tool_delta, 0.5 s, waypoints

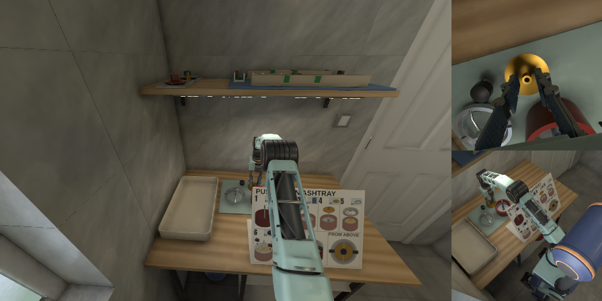R 176 650 682, 0 100 0, 100 0 -7, 29. Base. Camera 687, 0 52 86, 100 0 0

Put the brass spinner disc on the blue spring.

R500500502500500500480 B500500500
